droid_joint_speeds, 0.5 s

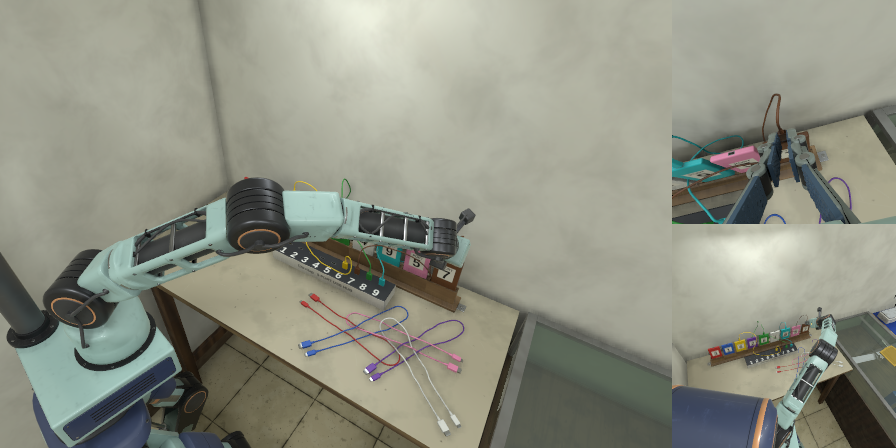R joints 49 56 23 62 27 38 -71, 731 -346 187, 70 15 -70, 22 -98 0, 11. Torso joints 348. Base. Camera -19 -635 865, 57 53 -62, 70 -72 3

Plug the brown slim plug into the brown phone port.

[0.00, -0.02, 0.00, 0.00, 0.00, 0.01, 0.01, 1.00, 0.000, 0.000, 0.000, 0.000]
